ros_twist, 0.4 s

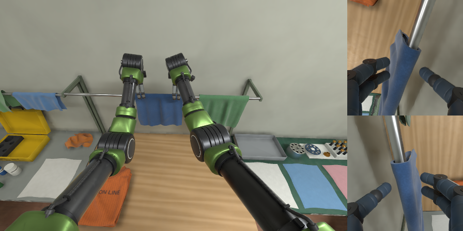R 828 21 1373, 14 0 -99, -99 7 -14, 44, tips 0 -30 145, 12 31 147, -12 32 146. L 826 219 1373, 14 0 -99, 97 22 13, 44, tips 0 30 145, 12 -31 146, -12 -30 146. Base. Head 3 42. Camera 122 6 1854, 74 4 -67, 5 -100 0

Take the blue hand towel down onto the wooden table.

right_twist: {linear: {x: 0.003, y: -0.001, z: -0.026}, angular: {x: 0.00, y: 0.00, z: 0.00}}
right_gripper: {position: 0.039}
right_thumb: {thumb_x: 0.000, thumb_y: -0.006, thumb_z: 0.005}
right_index: {index_x: 0.000, index_y: 0.002, index_z: 0.002}
right_middle: {middle_x: 0.000, middle_y: 0.002, middle_z: 0.002}
left_twist: {linear: {x: 0.004, y: 0.000, z: -0.024}, angular: {x: 0.00, y: 0.00, z: 0.00}}
left_gripper: {position: 0.037}
left_thumb: {thumb_x: 0.000, thumb_y: -0.004, thumb_z: 0.001}
left_index: {index_x: 0.000, index_y: 0.011, index_z: 0.000}
left_middle: {middle_x: 0.000, middle_y: 0.008, middle_z: 0.000}
cmd_vel: {linear: {x: 0.000, y: 0.000}, angular: {z: 0.000}}
head: {pan: 0.00, tilt: 0.00}
